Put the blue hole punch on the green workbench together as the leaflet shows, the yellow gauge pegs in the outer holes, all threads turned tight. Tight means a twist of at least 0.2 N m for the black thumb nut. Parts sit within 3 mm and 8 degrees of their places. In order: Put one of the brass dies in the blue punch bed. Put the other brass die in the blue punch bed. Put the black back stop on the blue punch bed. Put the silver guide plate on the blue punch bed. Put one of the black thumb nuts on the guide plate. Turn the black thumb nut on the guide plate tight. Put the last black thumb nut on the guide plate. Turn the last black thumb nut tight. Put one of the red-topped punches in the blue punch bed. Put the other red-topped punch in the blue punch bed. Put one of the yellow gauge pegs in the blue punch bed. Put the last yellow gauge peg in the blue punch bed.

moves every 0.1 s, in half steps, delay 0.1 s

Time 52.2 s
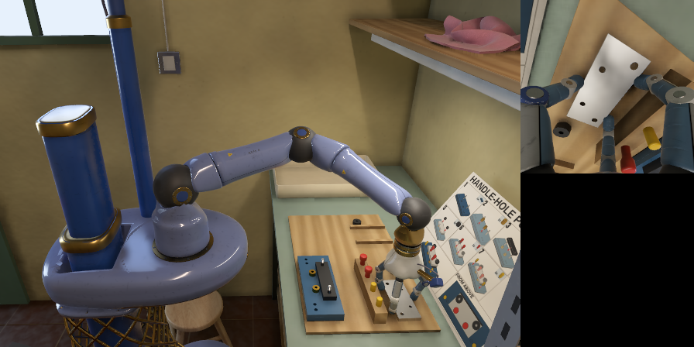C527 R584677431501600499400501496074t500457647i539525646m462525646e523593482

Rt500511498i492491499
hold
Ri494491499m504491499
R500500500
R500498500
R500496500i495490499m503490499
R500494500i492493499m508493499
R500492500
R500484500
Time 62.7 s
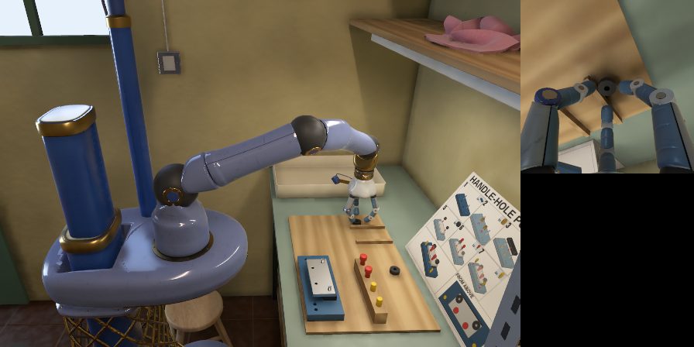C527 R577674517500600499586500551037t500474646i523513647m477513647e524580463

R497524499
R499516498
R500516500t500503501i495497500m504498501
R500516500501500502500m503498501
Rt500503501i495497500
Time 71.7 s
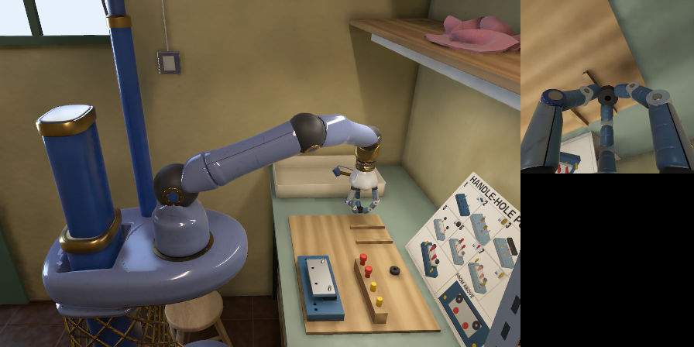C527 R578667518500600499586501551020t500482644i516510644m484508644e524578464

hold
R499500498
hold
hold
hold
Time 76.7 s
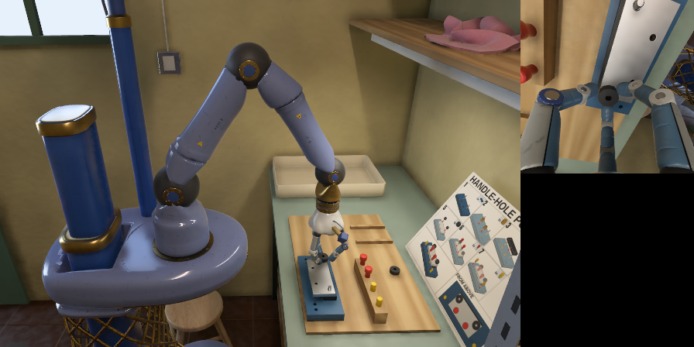C527 R539665456499600495402500522028t500478645i520511645m482511645e491537456

Rt500497501m496502501
R497498499504500498500
R496496495508500498500
R496496495509500500500
hold
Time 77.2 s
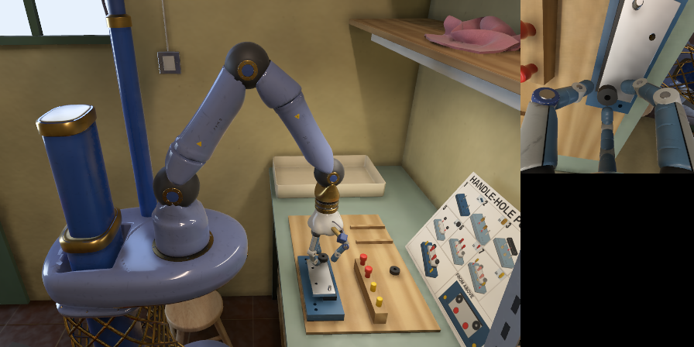C527 R538665456500600496402501522042t500471646i525515646m475514646e490537454

R500500500
hold
hold
hold
Rt500502500i499499500m501499500e499500489
Rt500504500i497498500m503498500
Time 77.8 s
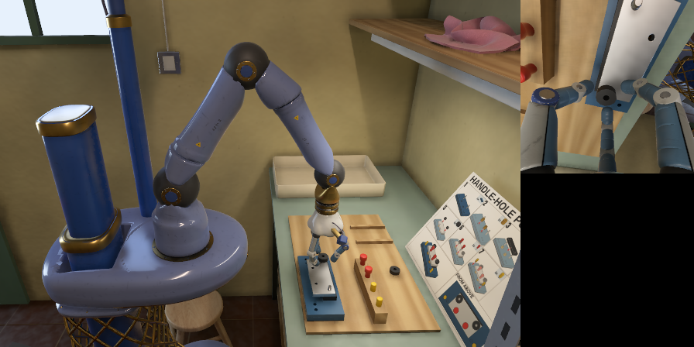C527 R538665456500600499402500522042t500471646i525515646m475514646e490537453

Rt500504500
Rt500504500i497498500m503498500
Rt500504500i497498500m503498500
Rt500504500i497498500m503498500
Rt500504500i497498500m503498500
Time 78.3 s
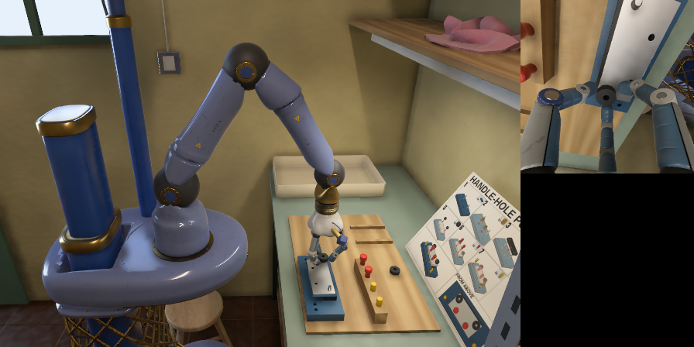C527 R538665456500600499402500522032t500477646i522512646m479512646e490537452

Rt500499500i497498500m503498500
Ri497498501m503498501
Ri497498501m504498501
Ri496498500m504498500
Ri495497500m500500499
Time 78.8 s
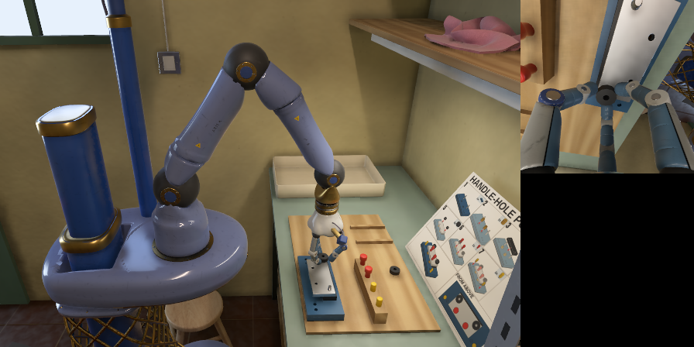C527 R538665456500600499402500522026t500477647i517510647m483510647e490537452

Rt500504499i494497497m506497497
Rt500512496i485492492m516491492
R502500499500508500500t500512495i484491491m518491491
R500500500500550500500t500513494i482490489m520490489
R500500500500594500500t500513494i481489488m520489488
R500500500500614500500t500515493i478489486m522487486
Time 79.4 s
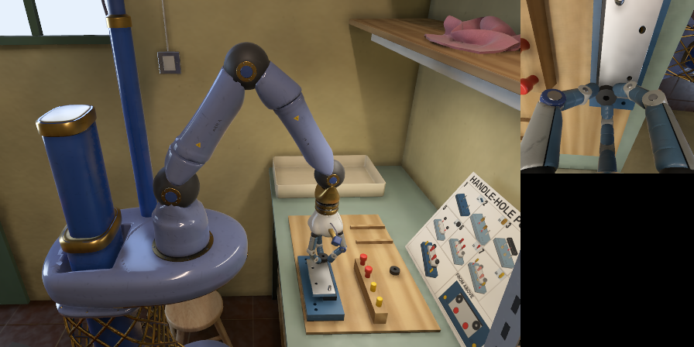C527 R538665456500600500411500546021t500479646i515508647m484509646e490537453

R499500498500616500500t500517491i476488484m525486484
R499500498500616500500t500519490i473487482m527485482
R499500498500618500500e499502536
R499500498500618500500m527484482
R497500499501618502500t500518491
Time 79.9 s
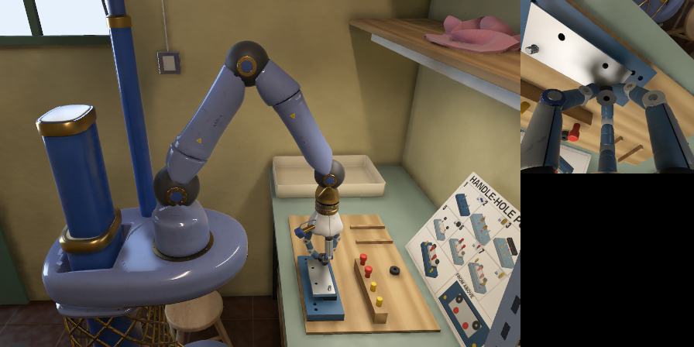C527 R538665456500600500502500600021t500480645i515508646m485509646e490537460

R497500499501618502500
R497500499500616500500e500506538
R497500499500616500500
R496500500501618502500
R496500500501618502500
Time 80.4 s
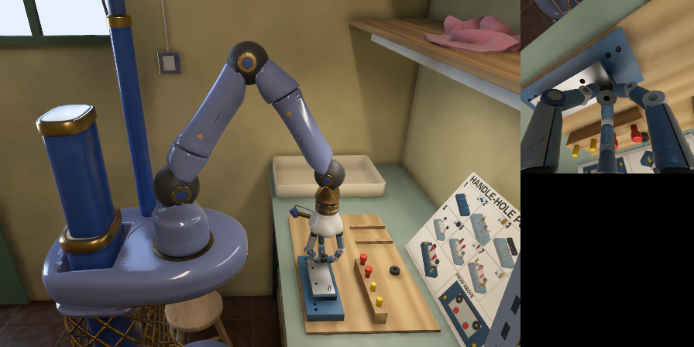C527 R539665456500600500591500542021t500480645i515508646m484509646e490538470

R496502500499616503500
R496502500499616503500e499516545
R496502500500616500500
R494502501500618500500i474487483m527483481
R496502500501618502500e502520546
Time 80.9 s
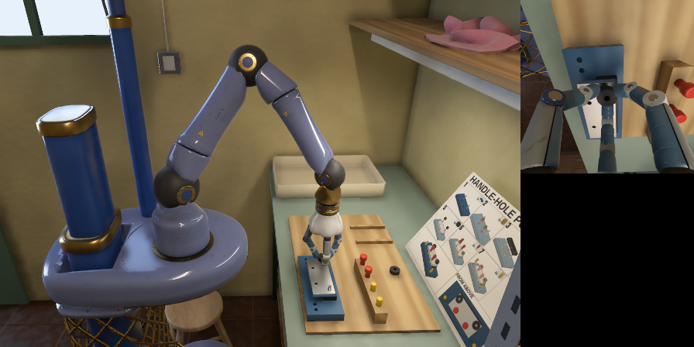C527 R539665455500600500577499437021t500481645i515509646m485509646e490542480

R496502502501616502500
R496502502501616502500
R496502502501618502500
R496502502498618501500e501530548
R496502502498616501500m527485482
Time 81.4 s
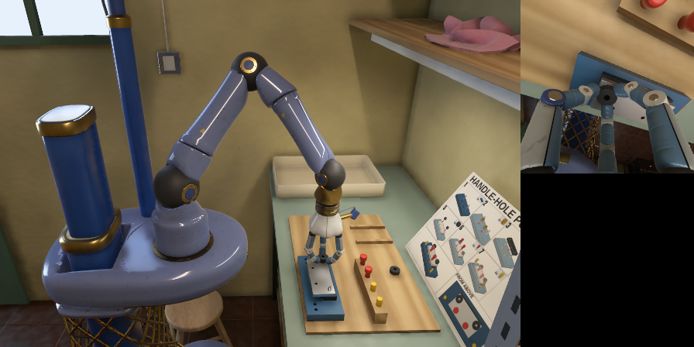C527 R538665455500600500477500403020t500481645i516509646m485508646e490548491

R496504502500616500500e502536546
R496504502501618502500
R496504502501618502500t500513494i479490488m521489488
R498504501500616500500t500505498i492497497m507496497
R498504501500608500500t500500499i500501500m499500500e503538534
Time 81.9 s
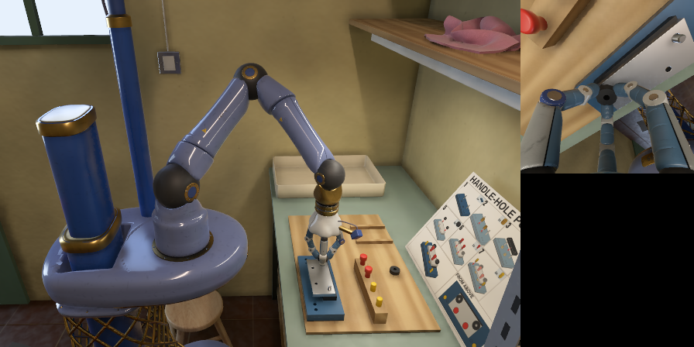C527 R538665455500600500402500478021t500480646i516508646m485508646e491557503

R498504501501568502500t500499500i501501500m499501500
R497504499501524502500i501502500m499501500
Rt500499500i501502500m498501500
Rt500496500i505504500m495503500
Rt500494500m493504500
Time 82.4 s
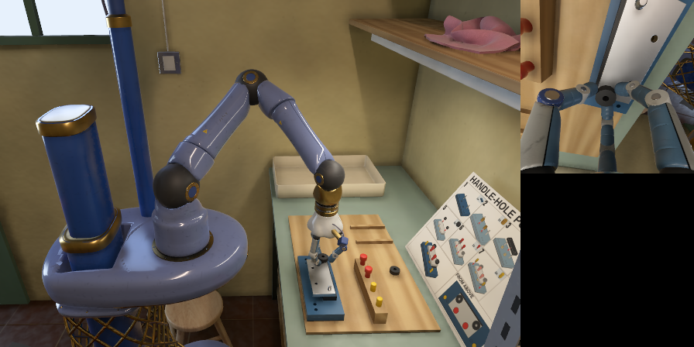C527 R538665456500600500402500519027t500476646i518510647m483510647e491561507

Rt500494501m495503500
R500500500t500499501i501501500m498501500
R500500500500464500500t500503501
R500500500500416500500t500504500
R500498500500390500500
